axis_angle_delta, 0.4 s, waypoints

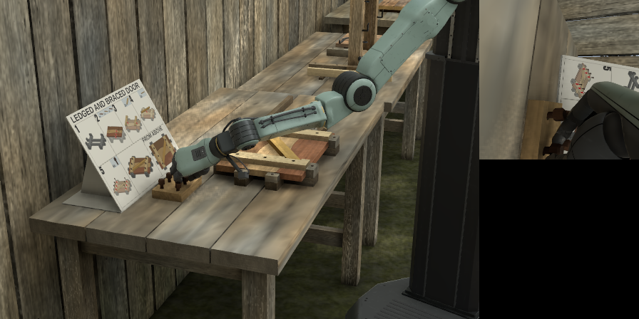R 659 -494 49, -37 -65 -67, 87 -49 0, 4, tips 19 40 149, 21 74 151, 8 52 90, -13 48 80. Base. Camera 2073 911 870, -71 -60 -36, -64 77 -1

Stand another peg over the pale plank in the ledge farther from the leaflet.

position: 0.1 0.2 0.7; gripper: 0.0; thumb: 0.2 2.6 -0.9; index: 0.4 -2.6 -1.0; middle: 0.0 0.0 -0.6; ring: 0.0 0.0 -0.6
base: 0.0 0.0 0.0
